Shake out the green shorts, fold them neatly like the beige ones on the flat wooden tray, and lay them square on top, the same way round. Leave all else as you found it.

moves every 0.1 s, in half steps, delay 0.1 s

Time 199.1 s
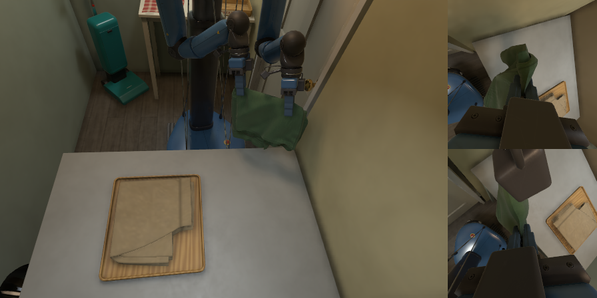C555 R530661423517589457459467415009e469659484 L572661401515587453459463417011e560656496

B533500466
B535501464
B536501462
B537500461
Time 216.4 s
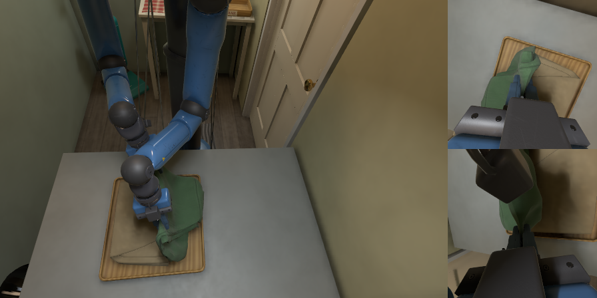C555 R463692357536589473408531477009e412657445 L473694311522593471404516476011e490659400

hold
hold
hold
hold
hold
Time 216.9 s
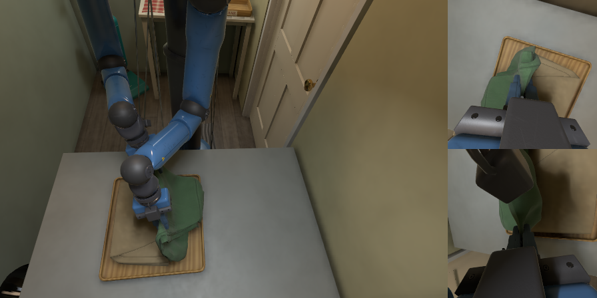C555 R463692357537589473408531477009e412657445 L473694311522593470404516476011e490659400

hold
R494502499 L496502500
R488506500501500497500 L488504500501500497500
R484510501 L483508499
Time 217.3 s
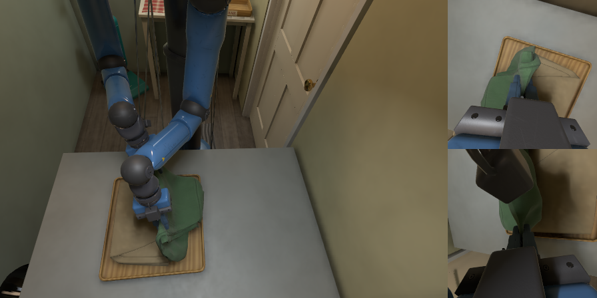C555 R462693357536589473408531477009e412657445 L472694311522593470404516476011e490659400

R480512499501500497500 L480512499502500496500
R477514498502500496500 L477514498501500494500
R475518497502500496500 L475516497501500494500
R473518499501500494500 L475516497501500494500
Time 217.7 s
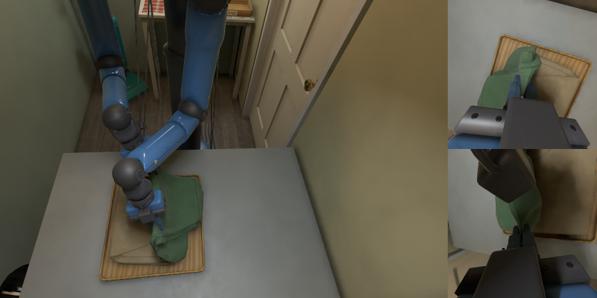C555 R458695356539589474408533477009e410657446 L468697311525592471405519476011e488658398

R473518499 L475516497501500494500
R473520499501498497500 L473518499501500494500
R473520499502500496500 L473518499501500494500
R474518500501500494500 L475518497501500494500
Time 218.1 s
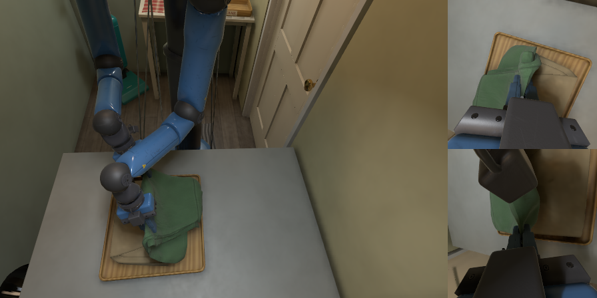C555 R451700356542587475410537477009e408658447 L461701310530591472406524476011e484657394

R474520500501500494500 L475518497501500494500
R474522500501500494500 L475518497503500493500
R474520500502500496500 L474518500503500493500
R474520500502500496500 L474520500501500494500
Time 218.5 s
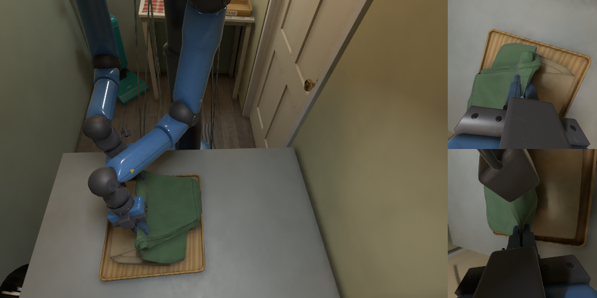C555 R446704355545586476411540477008e406658448 L456705309534590473407528476011e481656391

R476520499501500494500 L476520499501502494500
R476522499501500494500 L476520499503502493500
R476522499502500496500 L476520499503500493500
R476522499502500496500 L476520499502500492500
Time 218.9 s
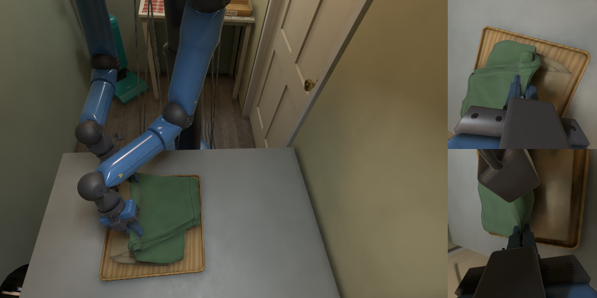C555 R440710355549584477413544478008e404658448 L450711309539589474408533477011e475653387

R476522499501500494500 L476520496502500492500
R476522499501500494500 L475520497501500494500
R476522499501500494500 L477520498501500494500
R477522498501500494500 L477520498503500493500
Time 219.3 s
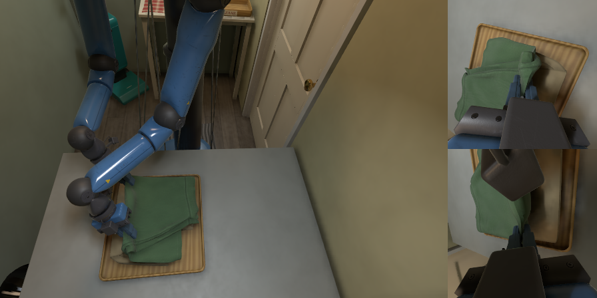C555 R436714354552583478415547478008e403658447 L446715309543587475410538477011e471651384

R479522497501500494500 L477520498503500493500
R480520499502500496500 L481518496501500494500
R483518499502500496500 L483516496501500494500
R487514499502500496500 L487514499502500496500
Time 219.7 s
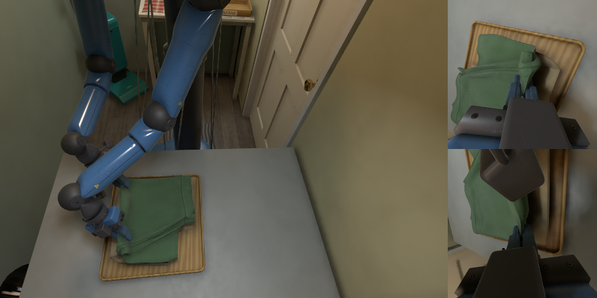C555 R430720354555581479417551479008e402657444 L441720308548585477413543478011e463645377

R490510499501500497500 L490510499501500497500
R494506502
hold
hold
